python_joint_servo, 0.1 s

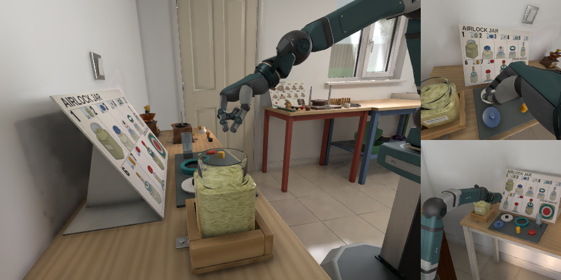R joints 1 20 95 18 46, 713 29 170, 31 43 -85, 81 -58 0, 0, tips 15 38 125, 16 56 125, 6 43 74. Torso joints 471. Camera 827 453 267, -15 -95 -28, -99 17 -4
arm.servo_j([0.009, 0.349, 1.653, 0.312, 0.807])
arm.gripper.move(0.000)
arm.move_thumb(0.015, 0.038, 0.125)
arm.move_index(0.016, 0.056, 0.125)
arm.move_middle(0.006, 0.043, 0.074)
torso.move(0.471)

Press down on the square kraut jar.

arm.servo_j([0.039, 0.338, 1.727, 0.251, 0.808])
arm.gripper.move(0.021)
arm.move_thumb(0.015, 0.021, 0.124)
arm.move_index(0.015, 0.071, 0.125)
arm.move_middle(0.006, 0.043, 0.075)
